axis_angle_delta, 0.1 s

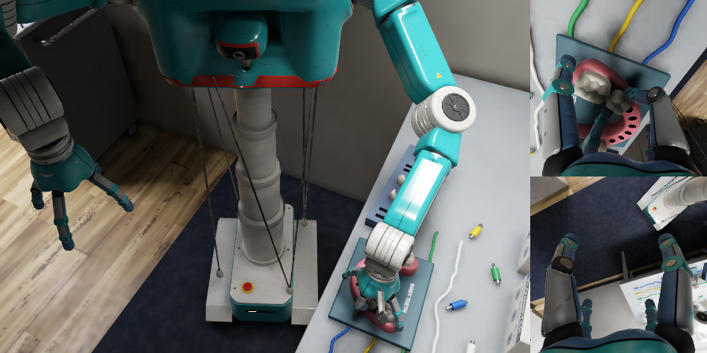R 556 -219 405, 0 0 -100, 0 100 0, 126, tips 0 -73 123, 72 0 123, 0 72 123, -72 0 123. L 534 285 57, 0 0 -100, 67 -74 1, 26, tips 0 20 122, 76 0 122, 0 -20 122, -76 0 122. Base. Camera 982 114 988, -64 -6 -76, -5 100 -3

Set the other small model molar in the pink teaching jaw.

right rotation: 0.02 -0.99 -0.15 0.1; middle: 0.0 0.0 0.0
left position: 0.0 0.0 0.1; gripper: 3.1; thumb: 0.0 0.4 0.0; index: 0.1 0.0 -0.1; middle: 0.0 -0.4 0.0; ring: 0.0 0.0 0.0
base: 0.0 0.0 0.0
